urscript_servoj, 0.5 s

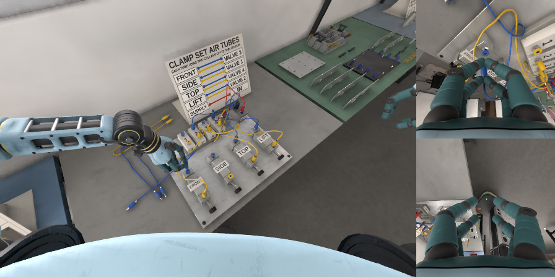R joints 103 75 -98 66 -83 101 -43, 444 -546 286, -8 12 -99, -83 -56 0, 25, tips 19 -20 131, 19 21 131, -19 20 131, -19 -21 131. L joints 82 62 -106 129 -97 52 65, 348 105 141, 0 -42 -91, 100 -1 1, 0, tips 19 4 132, 19 -7 133, -19 -10 132, -19 3 132. Torso joints 808. Base. Head 2 57. Camera 123 0 655, 54 2 -84, 3 -100 0
servoj([1.7981, 1.3122, -1.7056, 1.1511, -1.4461, 1.7701, -0.7482]) # right
rq_move(198) # right
set_thumb([0.019, -0.020, 0.131]) # right
set_index([0.019, 0.021, 0.131]) # right
set_middle([-0.019, 0.020, 0.131]) # right
set_ring([-0.019, -0.021, 0.131]) # right
servoj([1.4355, 1.0767, -1.8497, 2.2532, -1.6988, 0.8994, 1.1302]) # left
rq_move(255) # left
set_thumb([0.019, 0.004, 0.132]) # left
set_index([0.019, -0.007, 0.133]) # left
set_middle([-0.019, -0.010, 0.132]) # left
set_ring([-0.019, 0.003, 0.132]) # left
set_torso([0.808])
set_base([0.000, 0.000, 0.0000])
set_head([0.0268, 1.0016])

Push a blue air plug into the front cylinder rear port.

servoj([1.7979, 1.3118, -1.7057, 1.1503, -1.4460, 1.7699, -0.7487]) # right
rq_move(199) # right
set_ring([-0.019, -0.020, 0.131]) # right
servoj([1.3631, 1.0732, -1.8815, 2.2166, -1.7952, 0.8056, 1.1137]) # left
rq_move(254) # left
set_thumb([0.019, -0.004, 0.128]) # left
set_index([0.019, 0.007, 0.126]) # left
set_middle([-0.019, 0.001, 0.127]) # left
set_ring([-0.019, -0.007, 0.127]) # left
set_base([0.000, 0.000, 0.0003])
